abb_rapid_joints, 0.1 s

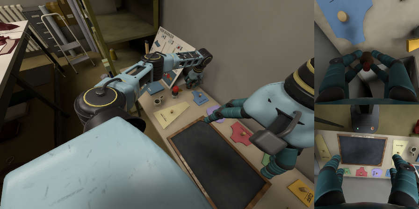R joints 121 14 -78 107 124 -98 9, 284 24 340, 0 0 -100, 0 100 0, 112, tips 19 -66 131, 19 66 131, -19 66 131, -19 -66 131. L joints 76 38 -80 50 74 -81 -15, 615 379 47, 6 12 -99, -89 46 0, 19, tips 19 18 131, 19 -17 131, -19 -17 131, -19 17 131. Torso joints 669. Base. Camera 97 62 561, 34 49 -80, 82 -58 0
T_ROB_R: MoveAbsJ [120.6,14.0,-78.0,106.8,124.3,-98.3,8.5], vmax, fine, tool0;
T_ROB_R: g_MoveTo 111.7;
T_ROB_R: Set_thumb [18.6,-65.8,131.2];
T_ROB_R: Set_index [18.6,65.7,131.2];
T_ROB_R: Set_middle [-18.6,65.7,131.2];
T_ROB_R: Set_ring [-18.6,-65.7,131.2];
T_ROB_L: MoveAbsJ [76.0,38.1,-80.3,49.7,73.6,-81.2,-15.1], vmax, fine, tool0;
T_ROB_L: g_MoveTo 18.6;
T_ROB_L: Set_thumb [18.6,17.9,130.6];
T_ROB_L: Set_index [18.6,-16.9,131.1];
T_ROB_L: Set_middle [-18.6,-16.6,131.1];
T_ROB_L: Set_ring [-18.6,16.7,130.9];
Set_torso [669.3];
Set_base [0.0,0.0,0.0];

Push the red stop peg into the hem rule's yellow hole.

T_ROB_L: MoveAbsJ [76.0,38.1,-80.3,49.6,73.6,-81.1,-15.3], vmax, fine, tool0;
T_ROB_L: g_MoveTo 10.7;
T_ROB_L: Set_thumb [18.6,13.9,130.6];
T_ROB_L: Set_index [18.6,-12.0,131.1];
T_ROB_L: Set_middle [-18.6,-11.7,131.2];
T_ROB_L: Set_ring [-18.6,13.7,130.9];
